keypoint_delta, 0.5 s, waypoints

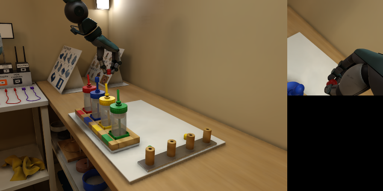R -131 165 852, 0 100 -1, 86 0 50, 9, tips 15 33 125, 21 57 126, 4 58 126. Base. Camera 418, 1 30 96, 100 -2 0

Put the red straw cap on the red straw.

R411498587511501501488501501t502517495i499489496m500494497 B500500500
